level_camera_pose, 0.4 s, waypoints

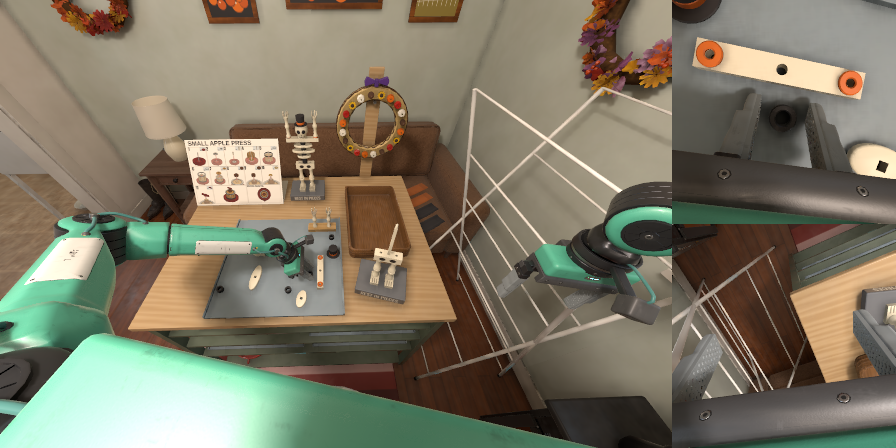R 380 402 188, 0 100 0, -98 0 19, 110. L -94 716 427, 47 88 4, 7 0 -100, 38. Base. Head 11 47. Camera 747, 0 73 68, 100 0 0
R595600297500600500402500519110 L476679357547588504507500400038 B500500500 E500500

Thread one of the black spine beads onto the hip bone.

L476681357547588504508501400038
